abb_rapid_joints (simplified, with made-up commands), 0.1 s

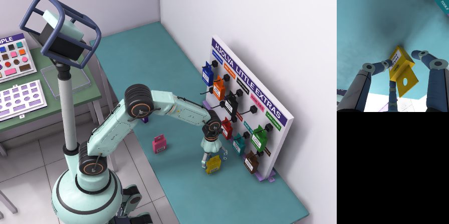R joints 14 22 97 -8 49 81, 473 -157 890, 0 -16 -99, 1 -99 16, 63, tips 0 -10 147, 47 27 147, -47 27 147. Torso joints 185. Base. Camera -35 -839 2231, 26 59 -76, 91 -42 -2
MoveAbsJ [13.7,21.8,96.7,-8.4,49.2,81.3], v10, fine, tool0;
g_MoveTo 63.2;
Set_thumb [0.0,-9.9,146.5];
Set_index [47.3,27.3,146.7];
Set_middle [-47.3,26.8,146.6];
Set_torso [184.8];
Set_base [0.0,0.0,0.0];

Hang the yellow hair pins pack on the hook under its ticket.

MoveAbsJ [9.1,21.7,99.2,-21.9,47.7,95.1], v600, fine, tool0;
g_MoveTo 63.0;
Set_index [47.4,27.0,146.7];
Set_middle [-46.9,26.7,146.5];
